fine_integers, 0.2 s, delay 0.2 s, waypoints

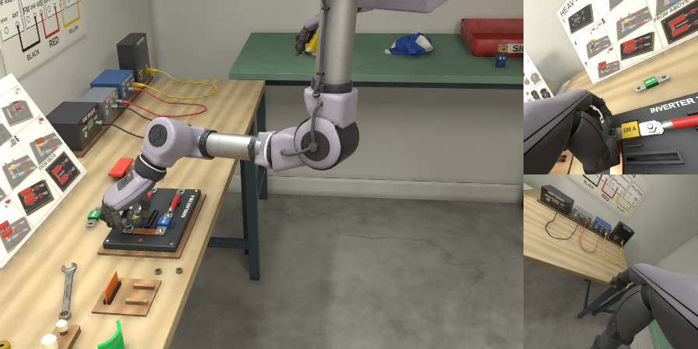R 407 -475 183, 0 0 -100, 100 0 0, 96, tips 15 -12 123, 26 105 124, 5 106 125, -16 106 122, -40 102 103. L 423 381 36, 0 -2 -100, -70 -72 2, 6, tips 15 -31 108, 22 -61 110, 5 -44 74, -11 -40 66, -27 -38 59. Base. Camera -372 1160 704, 46 -76 -46, -86 -50 -3
40741,-47461,18332,22207,22205,-17,9600,1502,-1206,12306,2592,10543,12444,500,10633,12532,-1610,10619,12174,-3972,10202,10318,42295,38135,3551,28925,-11759,44,559,1492,-3146,10812,2210,-6054,10974,500,-4354,7385,-1131,-4007,6562,-2704,-3757,5934,0,0,0

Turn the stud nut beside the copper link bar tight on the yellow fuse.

40780,-47399,18238,22218,22214,1,9600,1499,-1201,12307,2592,10539,12445,500,10631,12533,-1610,10615,12175,-3972,10200,10320,42073,38019,3637,31130,3372,25,632,1499,-3185,10811,2173,-6063,10969,500,-4359,7378,-1157,-4050,6486,-2731,-3750,5943,11,3,-2
